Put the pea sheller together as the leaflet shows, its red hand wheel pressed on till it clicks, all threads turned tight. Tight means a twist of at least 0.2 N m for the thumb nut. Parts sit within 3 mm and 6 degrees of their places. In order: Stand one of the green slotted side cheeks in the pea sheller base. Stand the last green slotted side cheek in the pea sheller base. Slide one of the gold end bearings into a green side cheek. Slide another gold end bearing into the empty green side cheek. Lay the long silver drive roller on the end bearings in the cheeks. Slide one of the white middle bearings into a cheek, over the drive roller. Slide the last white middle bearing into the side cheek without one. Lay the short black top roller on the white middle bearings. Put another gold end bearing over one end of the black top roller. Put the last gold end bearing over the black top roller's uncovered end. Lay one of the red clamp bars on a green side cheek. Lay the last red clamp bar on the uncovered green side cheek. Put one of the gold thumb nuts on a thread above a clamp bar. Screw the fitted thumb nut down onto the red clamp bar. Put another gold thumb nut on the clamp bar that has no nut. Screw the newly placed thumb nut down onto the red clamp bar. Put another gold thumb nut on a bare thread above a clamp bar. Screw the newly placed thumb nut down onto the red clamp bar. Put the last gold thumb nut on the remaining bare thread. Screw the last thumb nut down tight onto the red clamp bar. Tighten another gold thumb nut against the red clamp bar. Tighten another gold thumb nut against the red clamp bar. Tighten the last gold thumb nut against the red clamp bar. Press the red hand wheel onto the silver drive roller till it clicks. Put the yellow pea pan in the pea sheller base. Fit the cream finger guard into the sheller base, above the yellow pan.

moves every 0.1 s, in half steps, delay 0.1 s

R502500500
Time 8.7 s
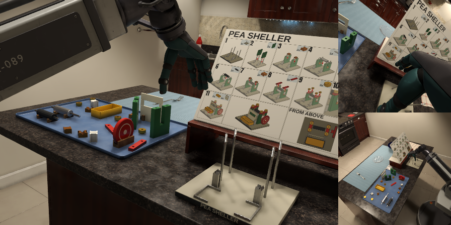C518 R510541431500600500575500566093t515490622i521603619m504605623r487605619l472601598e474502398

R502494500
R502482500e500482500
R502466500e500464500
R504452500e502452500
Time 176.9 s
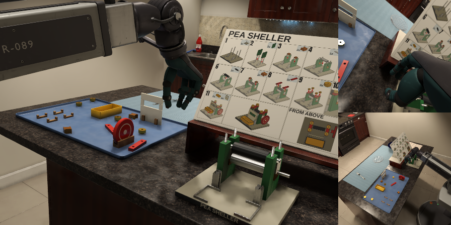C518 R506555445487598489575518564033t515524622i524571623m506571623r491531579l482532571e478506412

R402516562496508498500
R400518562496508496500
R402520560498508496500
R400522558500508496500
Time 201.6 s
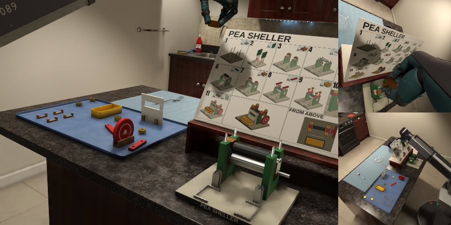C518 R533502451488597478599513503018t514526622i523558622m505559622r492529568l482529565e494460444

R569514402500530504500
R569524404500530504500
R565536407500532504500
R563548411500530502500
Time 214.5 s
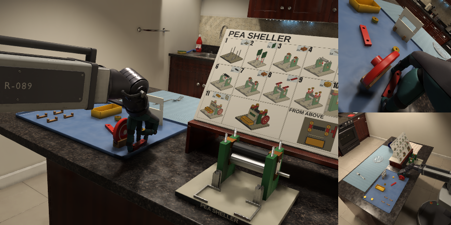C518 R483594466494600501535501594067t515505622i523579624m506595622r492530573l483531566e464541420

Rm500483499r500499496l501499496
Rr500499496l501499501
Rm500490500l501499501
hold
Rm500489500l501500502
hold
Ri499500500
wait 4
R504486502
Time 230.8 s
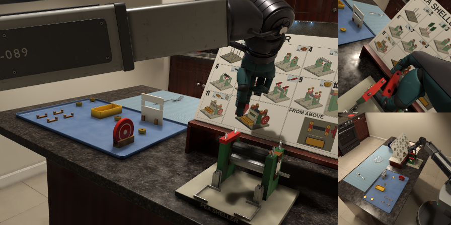C518 R548548418493600501533501594065t515506622i524576623m506596623r492529569l482529563e522503384

R571536436498528498500
R549542458498522498500
R525540480498516498500
R508526495
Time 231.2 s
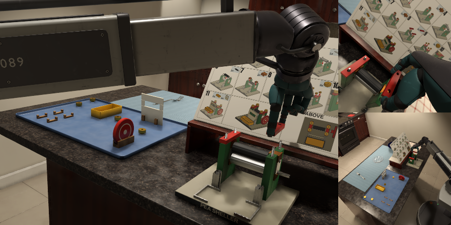C518 R562555405494600502550501587065t515506622i524576623m506596623r492529569l482529563e530508374

hold
hold
hold
hold
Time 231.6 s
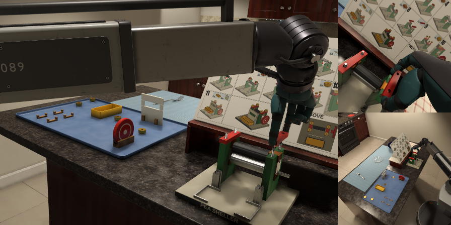C518 R563558405495600501553502585065t515506622i524576623m506596623r492529569l482529563e530511374

hold
R500500502
hold
R500500502
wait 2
R498502498502498500500
R498502494504496500500
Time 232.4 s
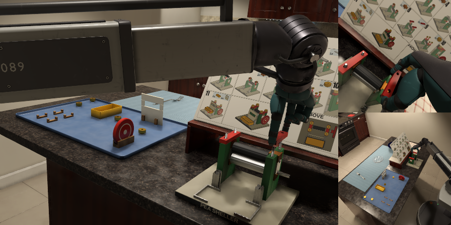C518 R563558405495600501553501585065t515506622i524576623m506596623r492529569l482529563e529511374

R498502494
R500504496
R500506500
hold
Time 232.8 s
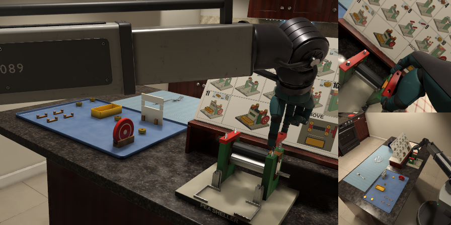C518 R562559404495600503551500586065t515506622i524576623m506596623r492529569l482529563e529512372

R502502502
R502504500
R502506500
R500508500
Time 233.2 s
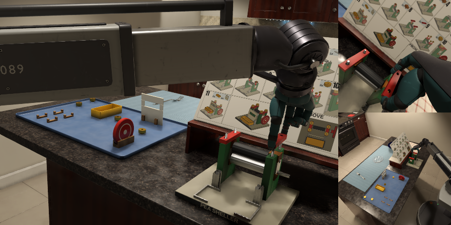C518 R562560404495600503551500586065t515506622i524576623m506596623r492529569l482529563e529513372

R500510502
R500510502
hold
hold
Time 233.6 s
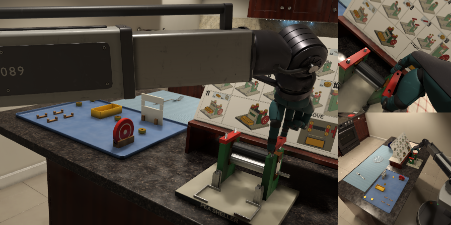C518 R562561404495600503551500586065t515506622i524576623m506596623r492529569l482529563e529514372

hold
R500508500
R500516500
R500518500
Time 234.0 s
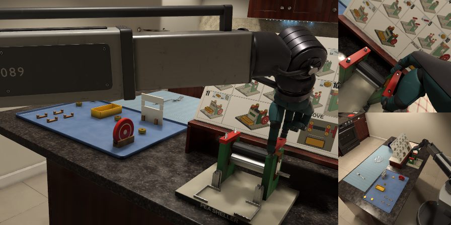C518 R562562404495600503551500586065t515506622i524576623m506596623r492529569l482529563e529515372

R500514502
R500510502
hold
hold
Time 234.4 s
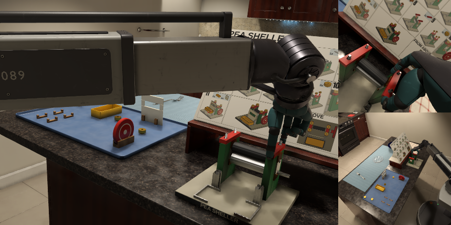C518 R562565404495600503551500586065t515506622i524576623m506596623r492529569l482529563e529517372

hold
Rt500505500m500494500r500500499
R500502502t501500500m501500500r500500501l500500501
Rt500499500i500501500m500501500r499500500l500500499
R502500502r500500499l501500500
R502498500t500499500i500502500m500501500r500500499l501500500
Rt500499500i500502500
Rt500495500i500506500m500505500r500500501l500500501
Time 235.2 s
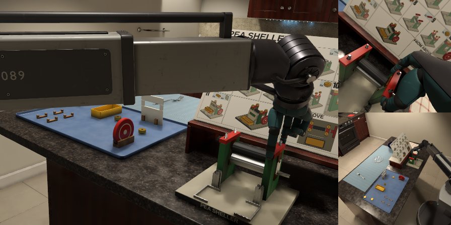C518 R562565404495600503551500586069t515504622i524577623m506598623r492529569l482529563e529517372

R500500502t500493500i500511500m500507500r500501503l500502504
Rt500491499i500516498
Rt500493499i500517497r499501503l501501503
Rr499501503l501501502
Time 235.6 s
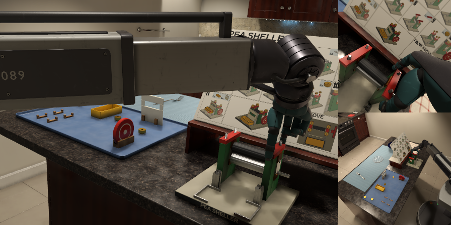C518 R562565404495600503551500586087t515496622i524591622m506605623r492530572l482530566e529517372

R502498500r499501503l501501502
R502488500r500501503l501501502
R500480500r500501503l501501502
R500476502t500501500r500500502l500501502
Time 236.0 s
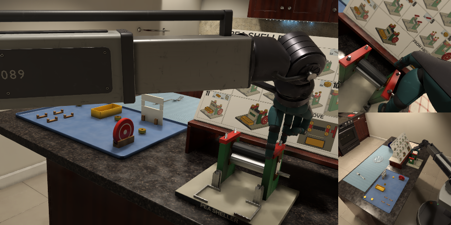C518 R562564404495600503551500586093t515493622i524600620m506605623r492531576l482531568e529517372

R502480502l500501502
R502488502m500499500r500500501
Rm500498500
hold
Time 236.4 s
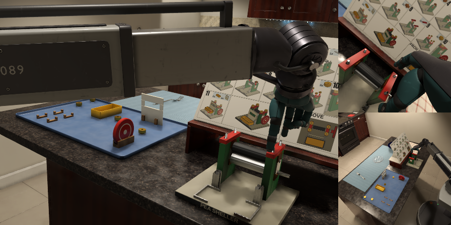C518 R562560404495600503551500586093t515494622i524600620m506605623r492531578l482532570e529513372

Rm500497500
R496498504t500504500i500498500
R485490519t500507500i500495501m500495500
R467484539500502498500t500510500i500492502m500492500
R445486562t500511500i500493502m500490500
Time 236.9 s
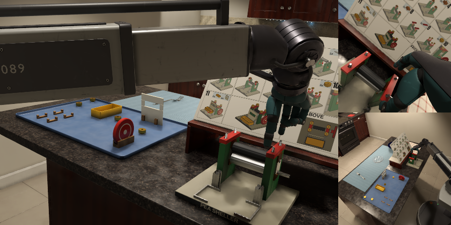C518 R560559406495600503551500586084t515499622i524596621m506600623r492532578l482532570e528512374

R430492580t500511500i500492501m500489500
R423500588498502500500t500510500i500491501m500489500
R423504588t500507500i500490500m500489500
R421506588t500505500i500490500m500489500
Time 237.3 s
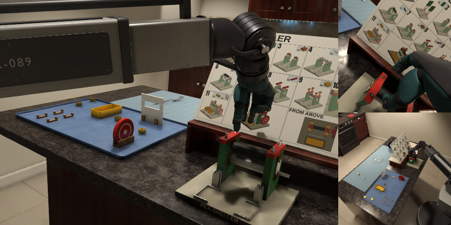C518 R545558422496600502553500585059t515512622i524586623m506586623r492532578l482532570e514511386

R421508588t500504500i500495500m500495500
R423510588t500505500i500495500m500495500
R422510586500502500500t500496500i500498500m500498500
R422512586t501502500i499494500m500494499r500499498l501500499
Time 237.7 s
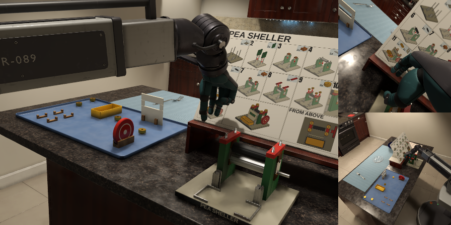C518 R529559441496600501553501585045t515518622i524577623m506578623r492532578l482532570e499512401

R423512588t500498500i500498500m500498500r500500499l500501501
R423512588t500502500
R423512588t500503500
R422512586502502500500t500502500i500499500m500499500
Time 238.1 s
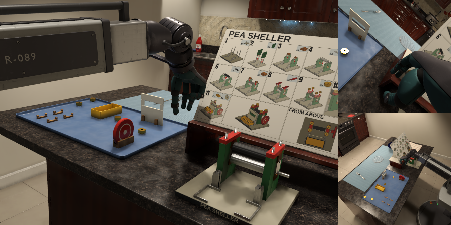C518 R512562459497600501554501584043t515517622i524575623m506575623r492532578l482532570e484514415

R422514586t501510499i499495500m500495499r500499497l501499498
R422514586t500501500i500501500m500501500r500499500l501500500
R422514586500500502500i500502500m500502500
R422514584t499497500r500500501
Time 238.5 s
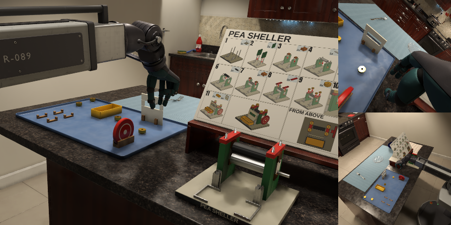C518 R495564477497600501555500584036t516522622i523573623m506573622r492531577l482532570e470517430

R422516586500502500500
R424516586
R424516586
R422516586
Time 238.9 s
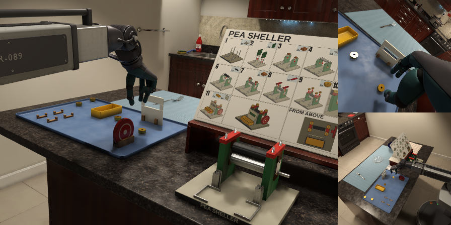C518 R479568495498600501556501583040t515520622i524575623m506575623r492531578l482532570e457519446

R422516586
R424516584
R424518584500502500500
R424518586
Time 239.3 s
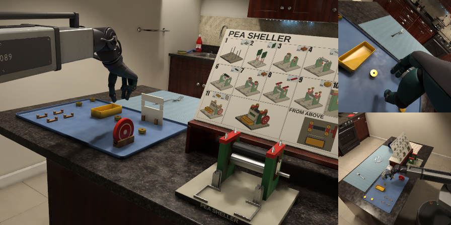C518 R462571513498600500556501583040t515520622i524575623m506575623r492531578l482532570e444522462

R422518586
R424518584
R424518584
R424518584500502500500
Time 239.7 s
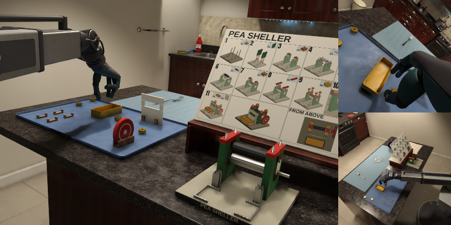C518 R446575531498600500557501582040t515520622i524575623m506575623r492531578l482532570e430525479

R422520586
R424522584
R424524584
R426524582500502502500
